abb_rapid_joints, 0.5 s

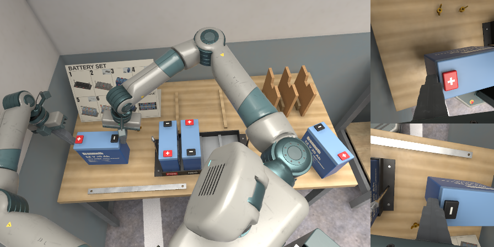R joints 102 20 -99 107 -89 72 -51, 587 20 217, 15 17 -97, 65 72 23, 0. L joints 93 26 -88 64 104 -94 -3, 726 173 219, -16 -18 -97, -65 -72 24, 0. Torso joints 677. Base. Camera 23 132 1072, 44 -33 -84, -67 -74 -6
T_ROB_R: MoveAbsJ [102.1,20.0,-98.9,106.8,-89.4,71.7,-50.6], vmax, fine, tool0;
T_ROB_R: g_MoveTo 0.0;
T_ROB_L: MoveAbsJ [93.0,25.9,-88.0,63.8,104.1,-94.4,-3.2], vmax, fine, tool0;
T_ROB_L: g_MoveTo 0.0;
Set_torso [677.2];
Set_base [0.0,0.0,0.0];

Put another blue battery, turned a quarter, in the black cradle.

T_ROB_R: MoveAbsJ [111.2,20.7,-91.5,103.7,-81.1,75.6,-53.6], vmax, fine, tool0;
T_ROB_L: MoveAbsJ [101.7,23.2,-84.2,57.8,111.8,-104.5,-3.0], vmax, fine, tool0;
Set_torso [679.2];
